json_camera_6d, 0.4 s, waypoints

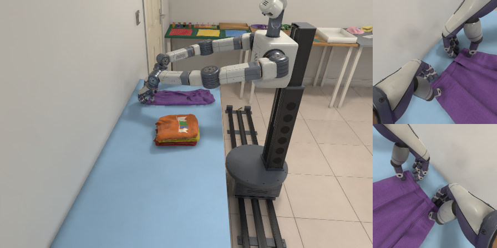R -225 -212 1778, 10 90 43, -94 23 -26, 27, tips 15 27 124, 21 68 125, 4 71 125, -12 67 121, -28 69 109. L -236 -147 1679, 11 76 64, 89 21 -40, 27, tips 15 -27 124, 21 -68 125, 4 -70 125, -13 -66 122, -27 -68 109. Base. Camera 816, 1 -84 -55
{"right": {"position": [-0.225, -0.212, 1.778], "rotation": [0.337, 0.374, -0.864, -0.936, 0.233, -0.265], "gripper": 0.027, "thumb": [0.015, 0.027, 0.124], "index": [0.021, 0.068, 0.125], "middle": [0.004, 0.071, 0.125], "ring": [-0.012, 0.067, 0.121], "little": [-0.028, 0.069, 0.109]}, "left": {"position": [-0.236, -0.147, 1.679], "rotation": [0.437, -0.619, 0.653, 0.892, 0.207, -0.401], "gripper": 0.027, "thumb": [0.015, -0.027, 0.124], "index": [0.021, -0.068, 0.125], "middle": [0.004, -0.070, 0.125], "ring": [-0.013, -0.066, 0.122], "little": [-0.027, -0.068, 0.109]}, "base": [0.000, 0.000, 0.000]}

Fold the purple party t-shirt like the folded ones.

{"right": {"position": [-0.221, -0.212, 1.780], "rotation": [0.336, 0.374, -0.864, -0.936, 0.238, -0.261], "gripper": 0.003, "thumb": [0.017, 0.043, 0.120], "index": [0.021, 0.058, 0.123], "middle": [0.004, 0.063, 0.124], "ring": [-0.012, 0.063, 0.121], "little": [-0.028, 0.064, 0.109]}, "left": {"position": [-0.232, -0.144, 1.679], "rotation": [0.437, -0.620, 0.652, 0.892, 0.204, -0.404], "gripper": 0.004, "thumb": [0.016, -0.043, 0.120], "index": [0.021, -0.059, 0.123], "middle": [0.004, -0.064, 0.124], "ring": [-0.013, -0.063, 0.122], "little": [-0.027, -0.064, 0.109]}, "base": [0.000, 0.000, 0.000]}
